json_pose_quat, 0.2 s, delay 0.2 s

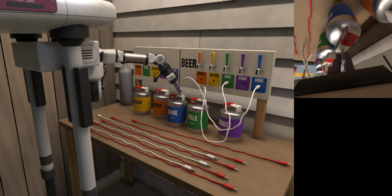R 875 14 221, 40 -39 -83, 70 72 -1, 14. Base. Camera -215 -724 539, 71 65 -27, 67 -74 -1
{"arm": {"position": [0.875, 0.014, 0.221], "rotation": [0.270, 0.358, 0.887, -0.113], "gripper": 0.014}, "base": [0.000, 0.000, 0.000]}

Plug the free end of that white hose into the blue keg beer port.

{"arm": {"position": [0.875, 0.014, 0.213], "rotation": [0.265, 0.358, 0.888, -0.112], "gripper": 0.000}}
